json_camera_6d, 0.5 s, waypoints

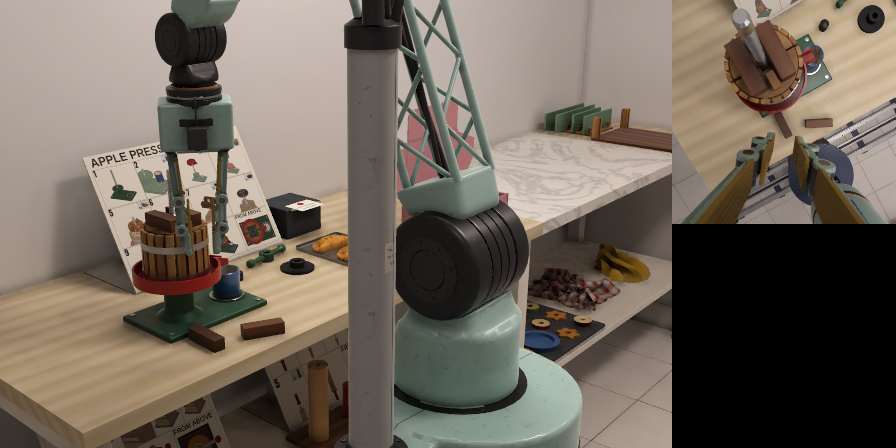R -229 25 1476, 1 95 32, 98 -6 17, 33. Base. Camera 683, -1 -95 -31
{"arm": {"position": [-0.229, 0.025, 1.476], "rotation": [-0.178, -0.312, 0.933, 0.984, -0.061, 0.167], "gripper": 0.033}, "base": [0.000, 0.000, 0.000]}

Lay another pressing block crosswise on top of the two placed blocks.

{"arm": {"position": [-0.210, 0.163, 1.502], "rotation": [-0.696, -0.217, 0.685, 0.718, -0.219, 0.660], "gripper": 0.033}, "base": [0.000, 0.000, 0.000]}
